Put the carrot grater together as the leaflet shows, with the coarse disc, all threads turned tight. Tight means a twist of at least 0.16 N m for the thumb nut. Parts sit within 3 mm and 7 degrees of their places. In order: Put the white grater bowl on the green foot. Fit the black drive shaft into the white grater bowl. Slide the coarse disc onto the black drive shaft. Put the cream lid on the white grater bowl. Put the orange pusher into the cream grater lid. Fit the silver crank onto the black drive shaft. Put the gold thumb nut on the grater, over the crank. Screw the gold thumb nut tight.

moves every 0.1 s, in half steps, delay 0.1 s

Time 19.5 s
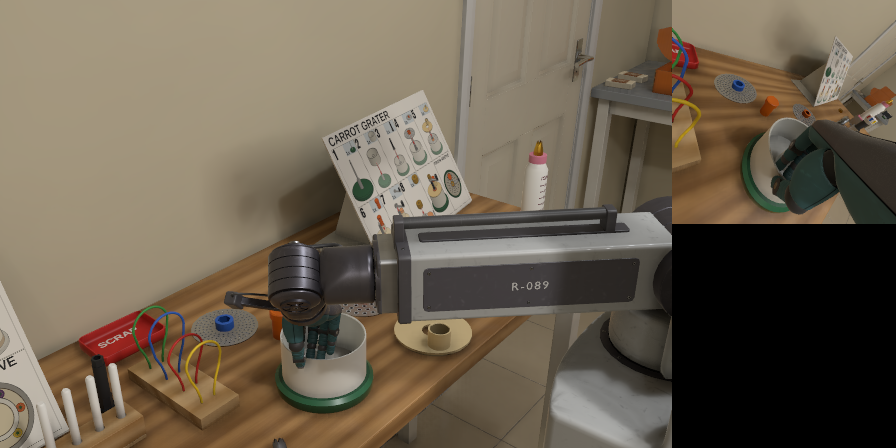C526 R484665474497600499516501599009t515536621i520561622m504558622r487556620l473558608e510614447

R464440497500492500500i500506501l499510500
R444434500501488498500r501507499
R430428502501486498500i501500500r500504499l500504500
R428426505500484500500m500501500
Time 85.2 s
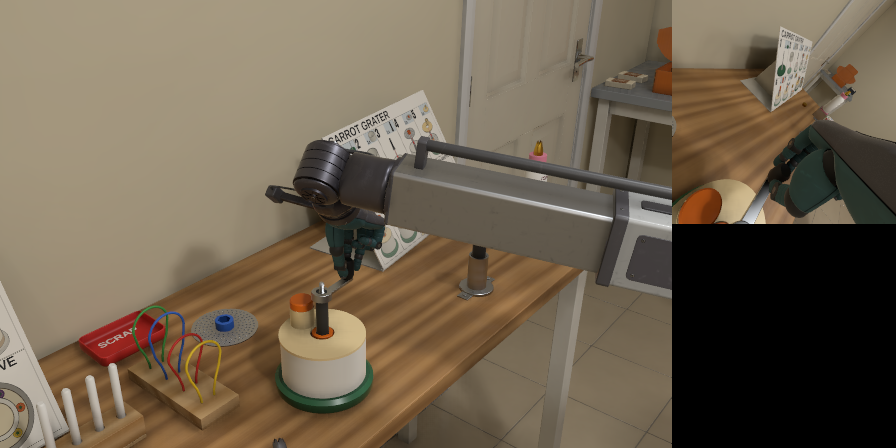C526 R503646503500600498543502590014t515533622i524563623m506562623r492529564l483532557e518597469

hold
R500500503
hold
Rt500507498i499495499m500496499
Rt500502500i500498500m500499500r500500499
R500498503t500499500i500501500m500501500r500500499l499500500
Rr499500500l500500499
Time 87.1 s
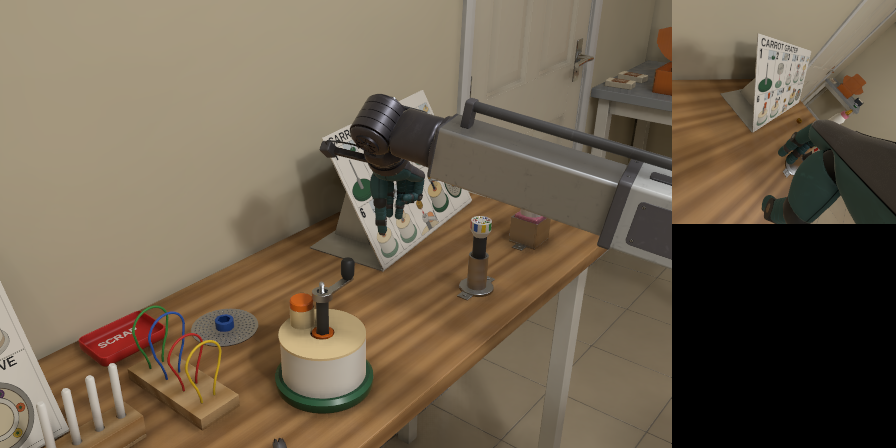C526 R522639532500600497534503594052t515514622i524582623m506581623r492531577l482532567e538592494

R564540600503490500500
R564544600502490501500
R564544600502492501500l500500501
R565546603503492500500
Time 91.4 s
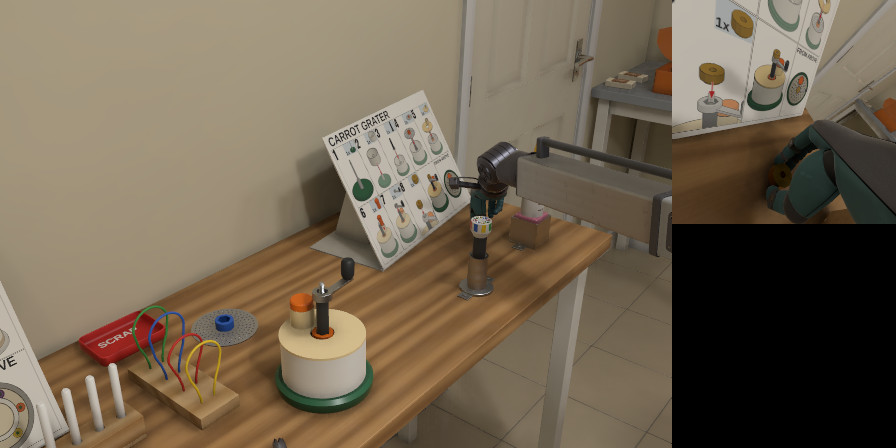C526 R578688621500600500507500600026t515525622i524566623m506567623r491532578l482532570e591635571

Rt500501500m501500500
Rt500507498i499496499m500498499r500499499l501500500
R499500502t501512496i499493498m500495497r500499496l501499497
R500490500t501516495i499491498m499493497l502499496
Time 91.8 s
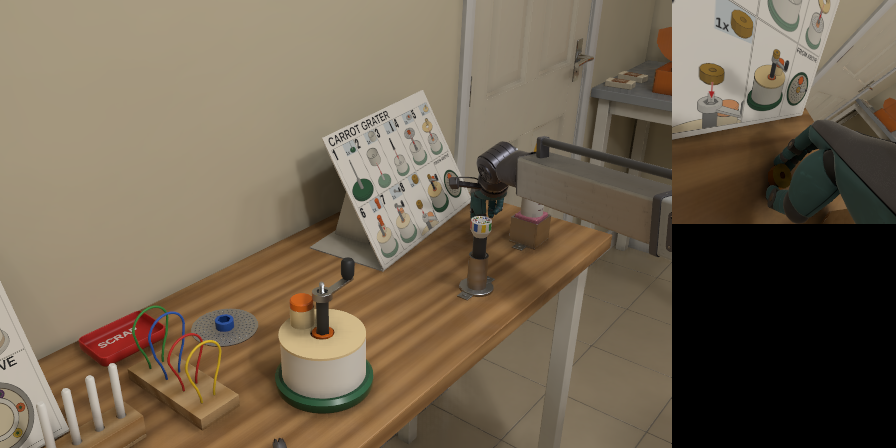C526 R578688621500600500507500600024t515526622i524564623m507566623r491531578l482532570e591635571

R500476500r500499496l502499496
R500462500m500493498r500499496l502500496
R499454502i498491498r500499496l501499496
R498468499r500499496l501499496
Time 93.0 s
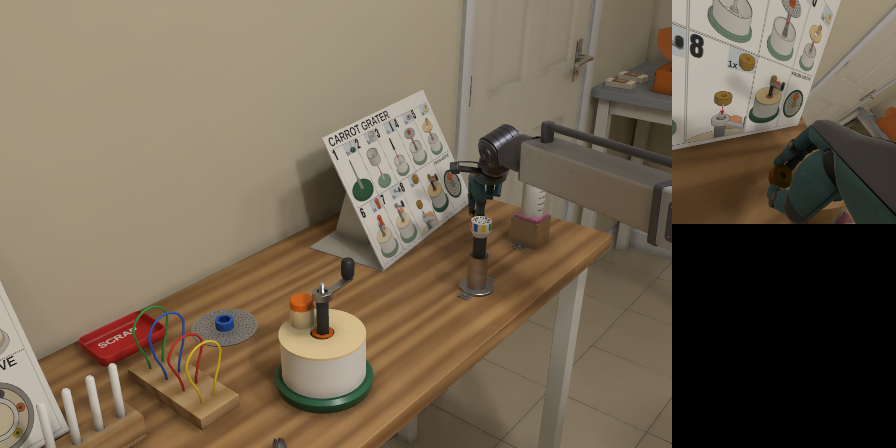C526 R575677616500600500498500600023t515527621i524564623m506565622r492528566l483531557e591626567

R448460420500462500500
R448458417500460500500
R448458417500458500500
R448458417499458502500
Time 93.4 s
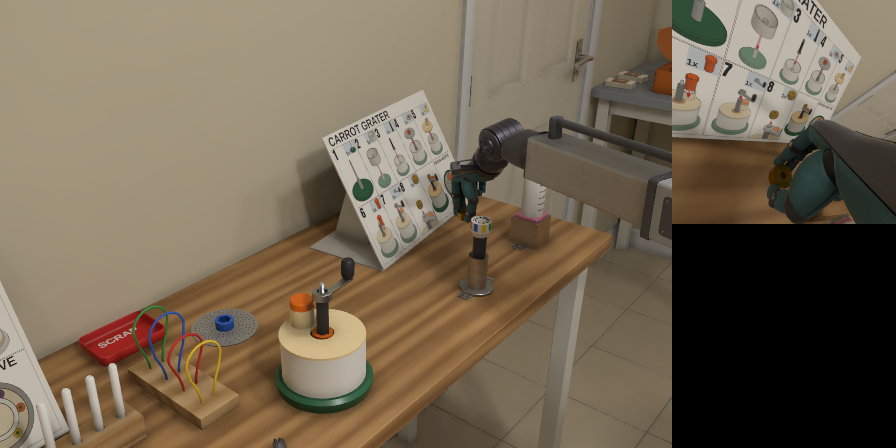C526 R564668598500600501469499595023t515527621i524564623m506565622r492528565l483531557e589618553

R447458419497460500500
R447460419497460500500
R447460419499458502500
R447460419500458500500
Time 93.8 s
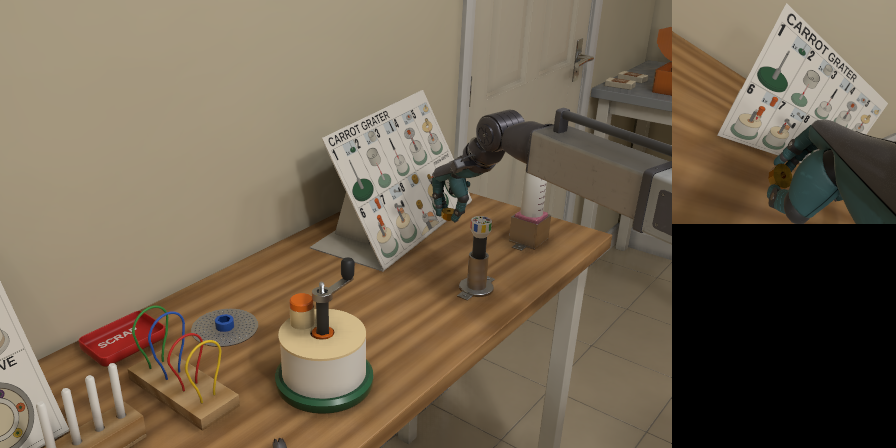C526 R553659580500600500442500581023t515527621i524564623m506565622r492528565l483531557e586610540

R447462419498458499500
R445460417497458500500
R445462417497458500500
R447462419499458502500
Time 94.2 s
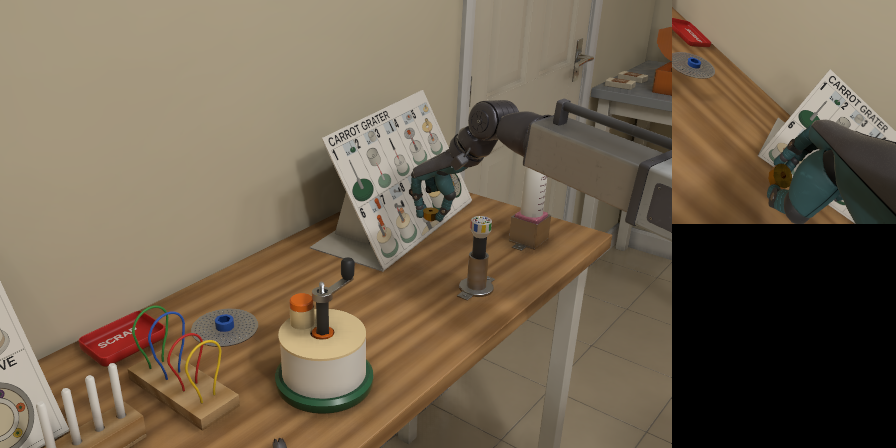C526 R541651562500600501420500559023t515527621i524564623m506565622r492528565l483531557e581603529

R445464417499456502500
R447466419497458500500
R447466419497458500500
R445468417498456499500
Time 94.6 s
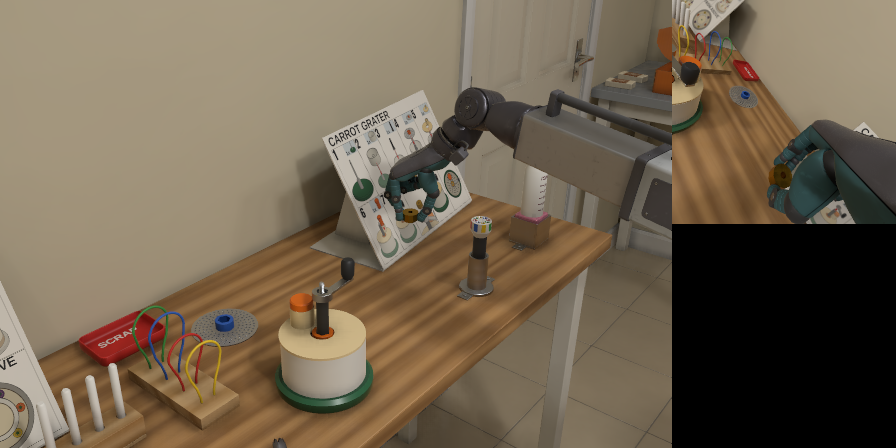C526 R530643544500600501405500531023t515527621i524564623m506565622r492528565l483531557e575596521

R445470417498456499500
R445472417497456500500
R445476417497456500500
R445480417497456500500
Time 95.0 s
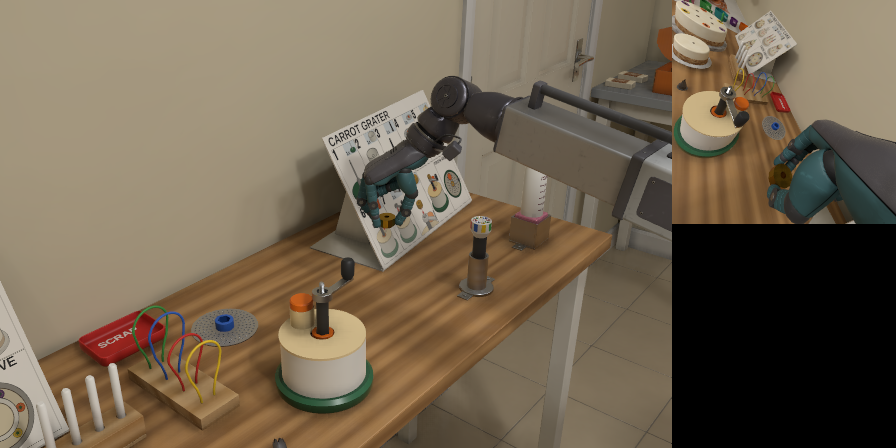C526 R516636523500600501400500495023t515527621i524564623m506565622r492528565l483531557e562589511

R443484416497456500500
R442488418498456499500
R444492419498456499500
R445498417497456500500
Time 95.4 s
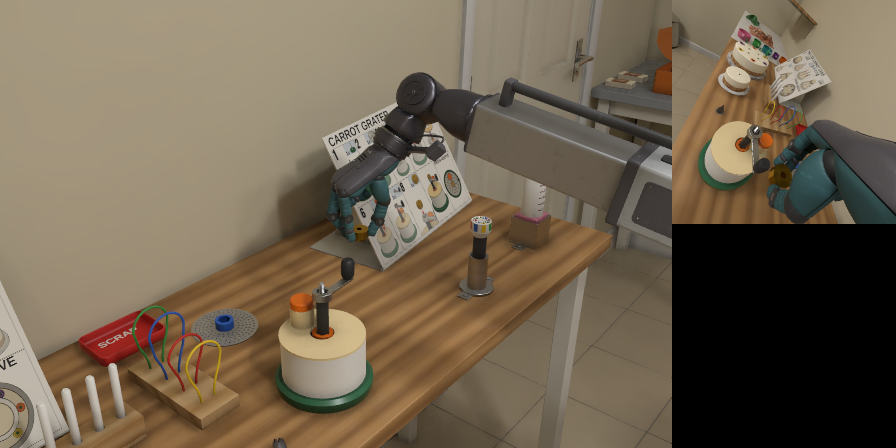C526 R504633504501600501408501462023t515527621i524564623m506565622r492528565l483531557e548587504

R447510419497456500500t503515496r500501497
R449522425499458502500
R462530448499470502500
R481532473498484499500
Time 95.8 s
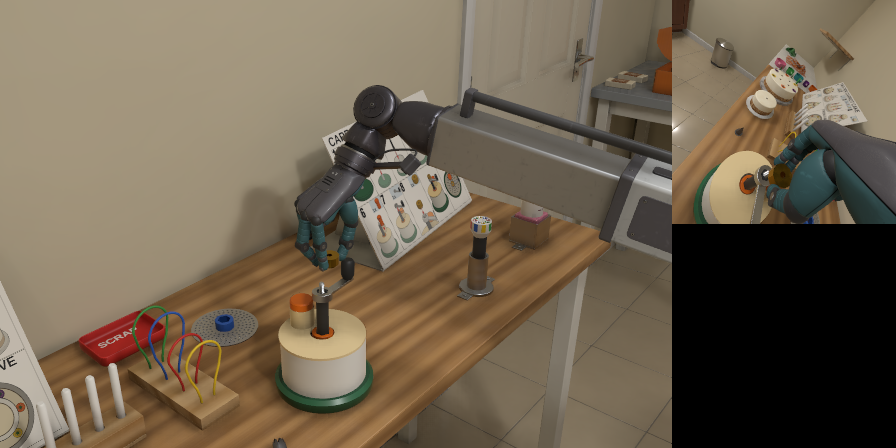C526 R493637488500600501423500437023t516527622i524564623m506565622r492529564l483531557e534590496

R493520490498494499500
hold
hold
hold
hold
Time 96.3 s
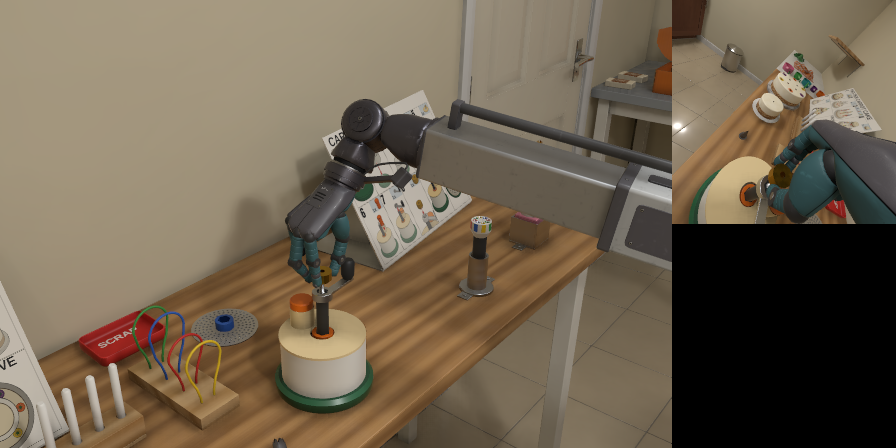C526 R492640487501600500424500435023t516527622i524564623m506565622r493529564l483531557e532593496

hold
R504498505
hold
hold
R500500503
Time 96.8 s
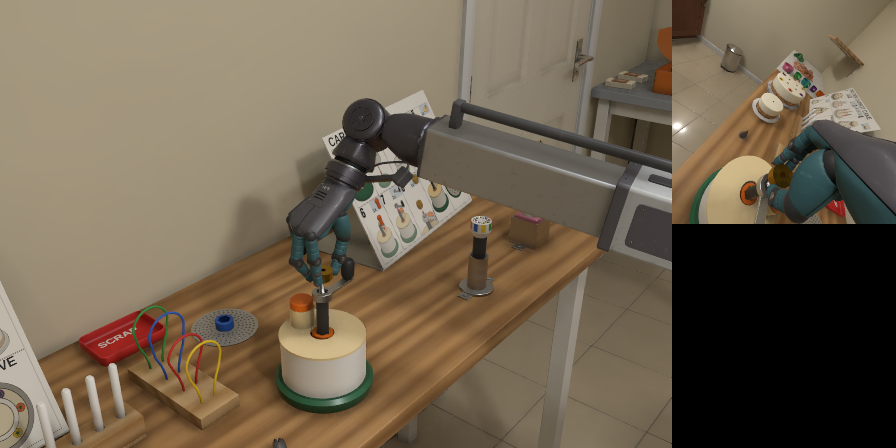C526 R493640487501600500424500435023t516527622i524564623m506565622r493529564l483531557e533592496

hold
Rt501515496m500494498
R498500503
R495502506500500497500
R496508505
R499510504
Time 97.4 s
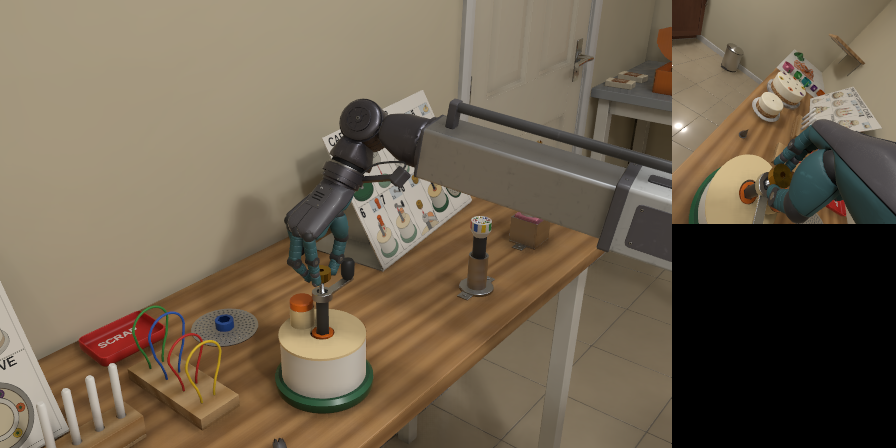C526 R492640488502600500424501435023t515527622i524564623m506565622r493529564l483531557e532593497

R500510503
R502508501
R502506501
hold
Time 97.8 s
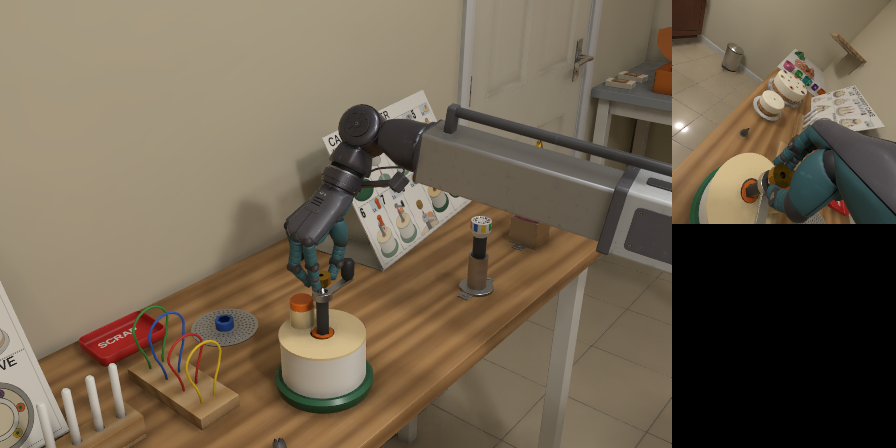C526 R492643488502600500424501435023t515527622i524564623m506565622r493529564l483531557e531594497

hold
hold
R502504501500502503500
R502508501500512503500
R502506501500544503500
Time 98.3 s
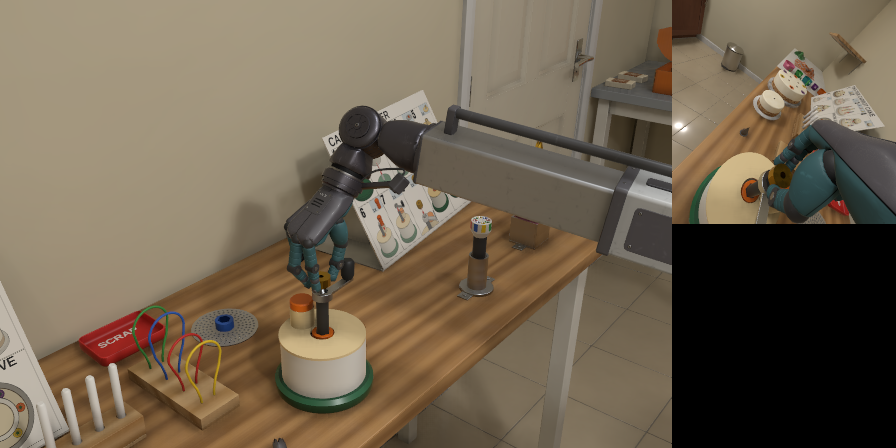C526 R492643488501600500424501435023t515527622i524564623m506565622r493529564l483531557e532595496

R500502503500578503500
R500500503500600500500
R500502503500612500500
R500502503502618501500
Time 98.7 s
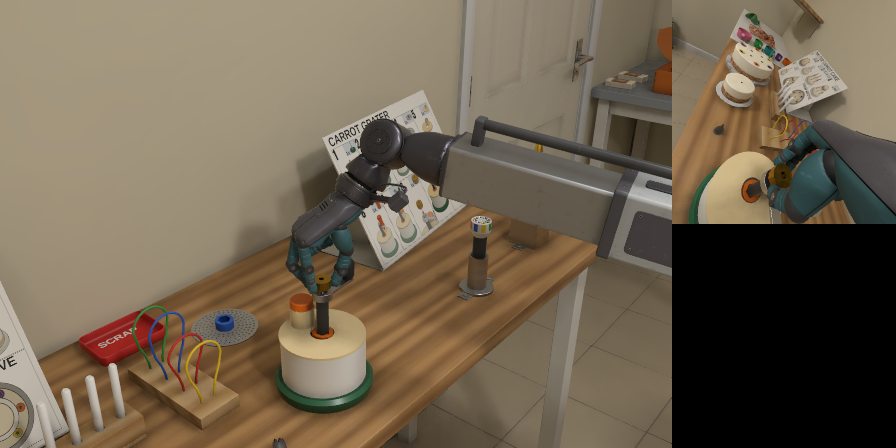C526 R492644488501600500402501481023t514527622i524563623m506565622r493529564l483531557e540596486

R500502503502620501500
R500502503502620501500
R500502503501620498500
R502502504501620498500
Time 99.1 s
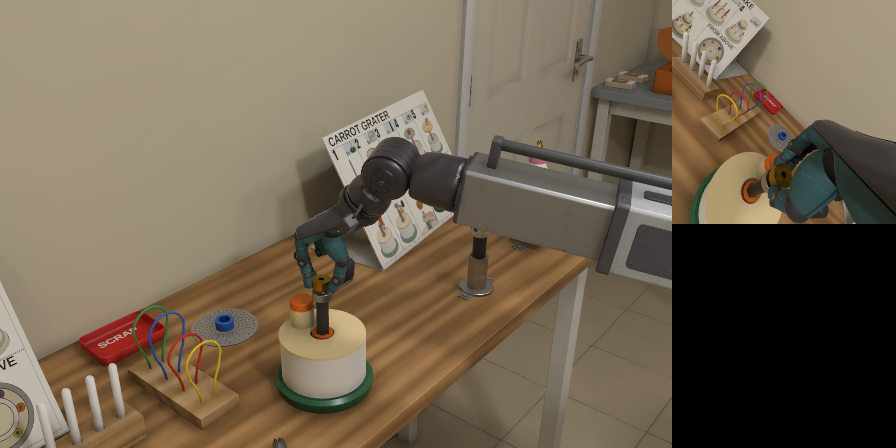C526 R492644488500600499431501572022t514527622i524564623m506566623r493529564l483531557e535596461

R502502504501620498500
R502502504501620498500
R502502504501620498500
R502500504500620497500
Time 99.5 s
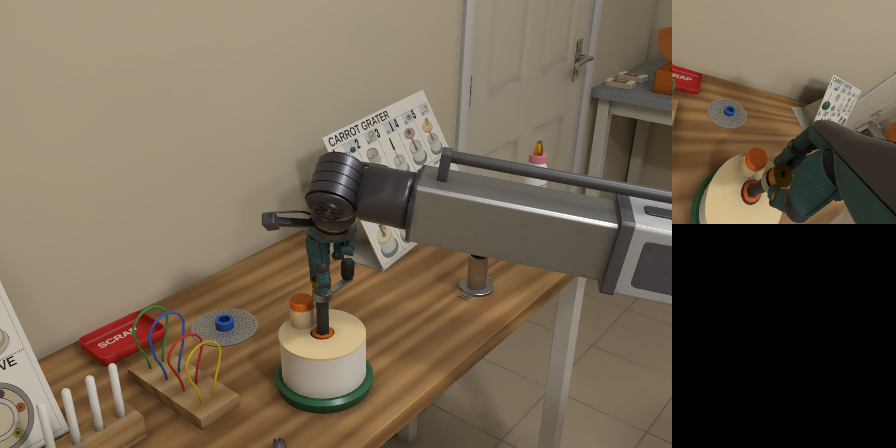C526 R492644488499600499503501600022t514527622i524564623m506566623r493529564l483531557e520596455

R500500503500612497500
R502500501500570497500
R502500501500526497500t504514496
hold
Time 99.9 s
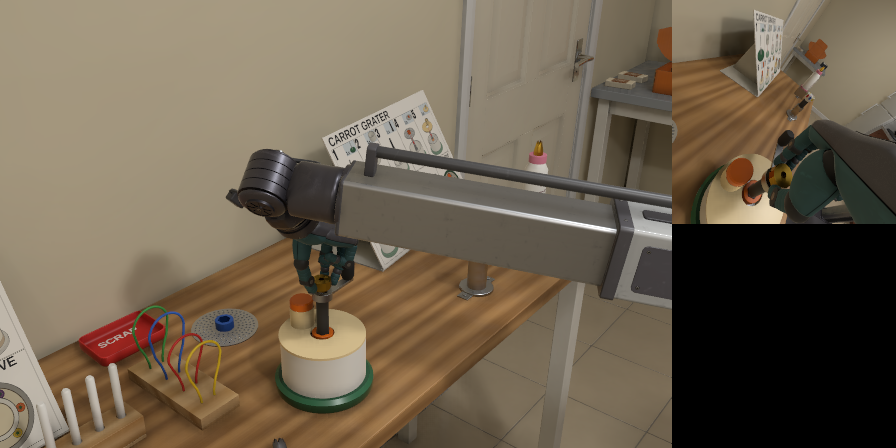C526 R492644489499600501569500572022t514527622i524564623m506566623r493529564l483531557e501596460

hold
R502500501t502507498i499495499m500496499r500500499l501500500
R503500500498498499500t499500500i500499500m500501500r500500501l501500500
R503500500500496500500t499500500i500501500r499500500l500500501
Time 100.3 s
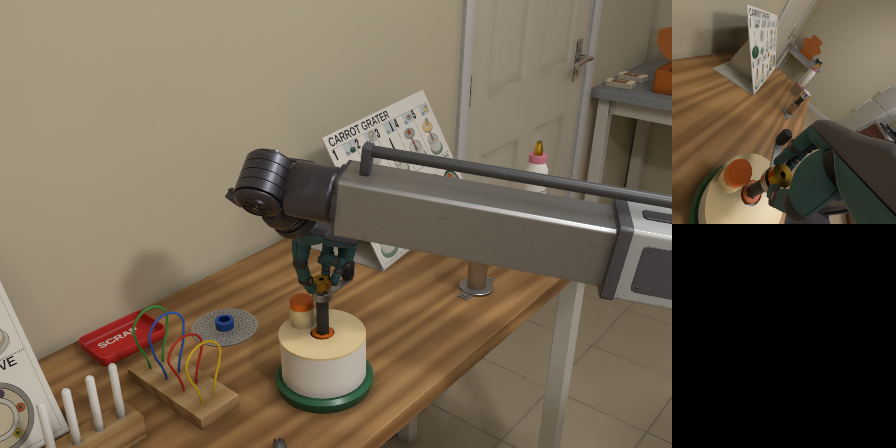C526 R492644489500600500571500571023t515527622i524564623m506566623r493529564l483531557e500596460

R502502501500490500500t499500500m500501500r500500499l500500501
R502502501500456500500t499499500i500501500m500501500r500500499
R500500503500416500500i500502500m500502500
R500498503500394500500t500496500i500505500m500504500
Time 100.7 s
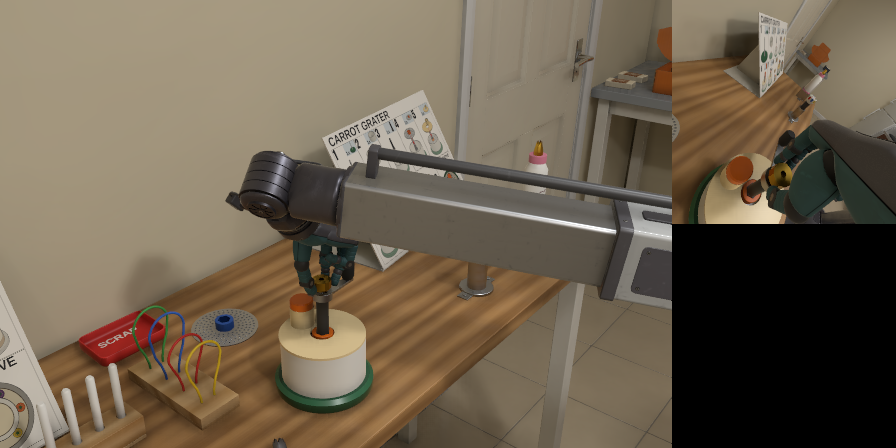C526 R492645488500600500559500581027t515525622i524566623m506567623r493529564l483531557e504596458

R502498504500384500500t500497500
R502500504500380503500t500499500i500504499r499500503l500500505
R502500501500380503500m500501500r499501507
R500498503500380503500r499501505l500501509
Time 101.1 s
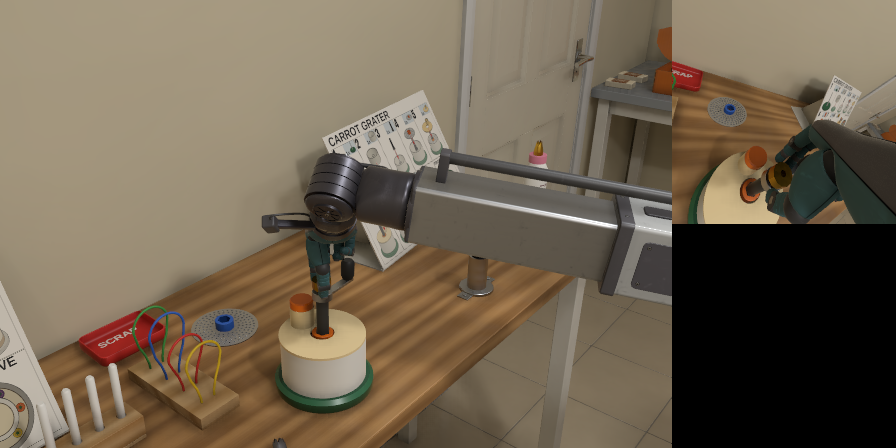C526 R492645488501600499468501595034t515523622i524571623m506571623r492529567l483531559e531597458

R500498503500380503500r500500503l500501507
R500498503500380503500r500501503l500501504
R499498504499382502500r500501503l500501502
R501498506499380502500r499501503l500501502
